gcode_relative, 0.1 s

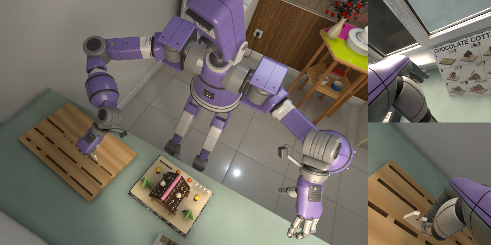R 512 -307 88, -4 -24 -97, 98 -19 0, 0, tips 15 37 124, 17 54 125, 6 44 67, -10 41 60. L 463 399 396, 0 0 -100, -86 -50 0, 96, tips 15 12 123, 21 -106 124, 4 -106 125, -13 -107 122. Base. Camera 802 145 1057, -55 -16 -82, -47 87 14

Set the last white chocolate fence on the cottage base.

T1 G91 G1 X-1.0 Y2.3 Z21.5 A0.0 B0.4 C0.0 S0.0
